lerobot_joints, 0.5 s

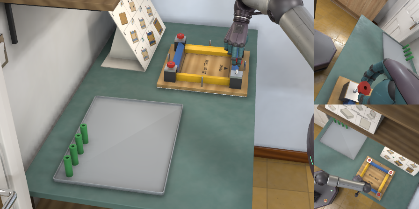R joints 56 71 -26 38 44 107 -150, 355 -484 930, 0 0 -100, 21 98 0, 24, tips 15 27 124, 23 65 125, 6 65 125, -10 43 56, -22 42 51. Torso joints 698. Base. Camera 401 1028 1755, 14 -81 -57, -99 -17 0
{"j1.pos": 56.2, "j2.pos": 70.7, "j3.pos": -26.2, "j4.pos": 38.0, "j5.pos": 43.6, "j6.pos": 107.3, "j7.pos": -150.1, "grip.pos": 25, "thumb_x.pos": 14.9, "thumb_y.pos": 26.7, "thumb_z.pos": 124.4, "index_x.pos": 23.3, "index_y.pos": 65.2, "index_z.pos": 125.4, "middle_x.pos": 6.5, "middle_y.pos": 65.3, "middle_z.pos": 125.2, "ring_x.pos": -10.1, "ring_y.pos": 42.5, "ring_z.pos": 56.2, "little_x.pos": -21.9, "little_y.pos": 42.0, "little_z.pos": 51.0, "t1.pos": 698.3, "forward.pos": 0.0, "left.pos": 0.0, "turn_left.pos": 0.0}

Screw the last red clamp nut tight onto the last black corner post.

{"j1.pos": 56.0, "j2.pos": 71.3, "j3.pos": -26.0, "j4.pos": 39.0, "j5.pos": 43.5, "j6.pos": 105.9, "j7.pos": -150.7, "grip.pos": 9, "thumb_x.pos": 14.9, "thumb_y.pos": 41.7, "thumb_z.pos": 120.4, "index_x.pos": 22.3, "index_y.pos": 59.2, "index_z.pos": 123.4, "middle_x.pos": 5.9, "middle_y.pos": 56.5, "middle_z.pos": 122.1, "ring_x.pos": -10.2, "ring_y.pos": 42.8, "ring_z.pos": 56.1, "little_x.pos": -21.5, "little_y.pos": 42.0, "little_z.pos": 50.9, "t1.pos": 698.4, "forward.pos": 0.0, "left.pos": 0.3, "turn_left.pos": 0.0}
